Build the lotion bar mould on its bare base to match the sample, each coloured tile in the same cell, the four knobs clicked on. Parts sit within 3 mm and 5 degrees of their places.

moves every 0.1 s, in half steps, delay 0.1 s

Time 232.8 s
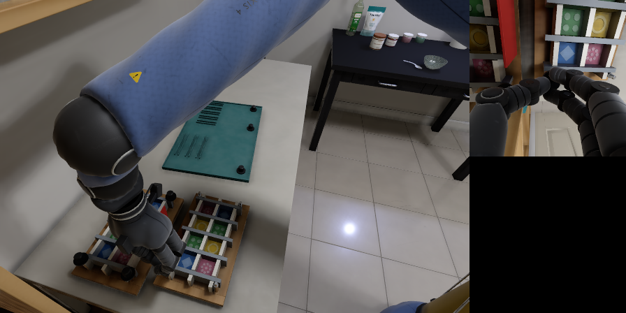C545 R464633307510599496596489473000t500492674i515511678m485504675e546501360

R503498501
R501502502
R501504502
R503504501
R503506501
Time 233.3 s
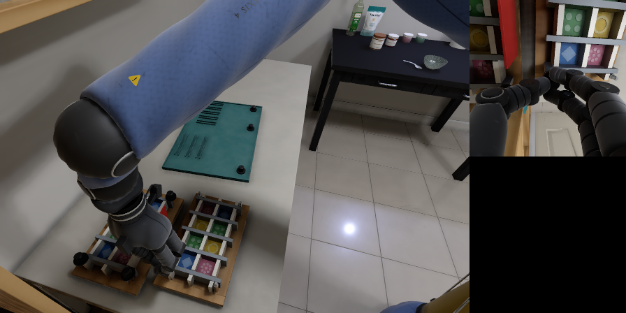C545 R464635307510599496596489473000t500492674i515511678m485504675e546502360

R503506501i500483492m500494498
R504510503i500484493m500492497
R504514503
R505514502
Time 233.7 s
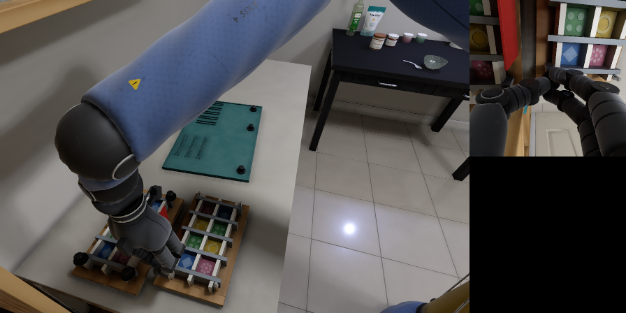C545 R464636307510599495596489473000t500492674i515511678m485502675e545503360

R505516502
R505520502
R505524502
R507524501
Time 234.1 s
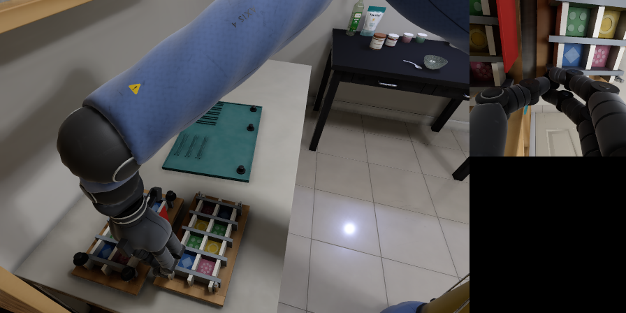C545 R463637308510599495596489473000t500492674i515511678m485501674e544504359

R503496501
hold
hold
hold
